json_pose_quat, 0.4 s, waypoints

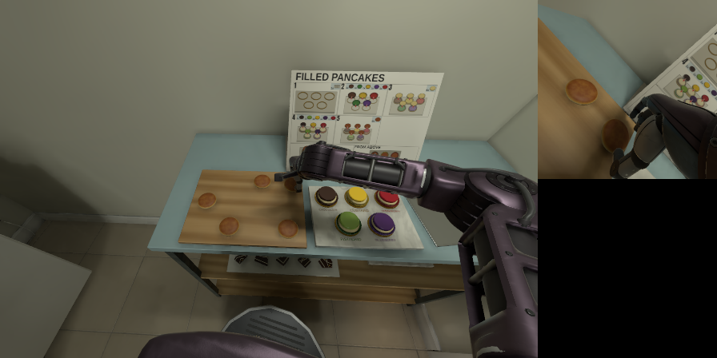R 507 52 39, 0 0 -100, 93 37 0, 35, tips 13 6 93, 13 72 94, 5 37 62, -8 33 55, -18 33 50. Base. Camera 125 20 507, 61 18 -78, 28 -96 0
{"arm": {"position": [0.507, 0.052, 0.039], "rotation": [0.001, -0.559, -0.829, -0.002], "gripper": 0.035, "thumb": [0.013, 0.006, 0.093], "index": [0.013, 0.072, 0.094], "middle": [0.005, 0.037, 0.062], "ring": [-0.008, 0.033, 0.055], "little": [-0.018, 0.033, 0.050]}, "base": [0.000, 0.000, 0.000]}

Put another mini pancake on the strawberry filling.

{"arm": {"position": [0.508, 0.055, 0.031], "rotation": [0.000, -0.558, -0.830, -0.004], "middle": [0.005, 0.036, 0.062]}}
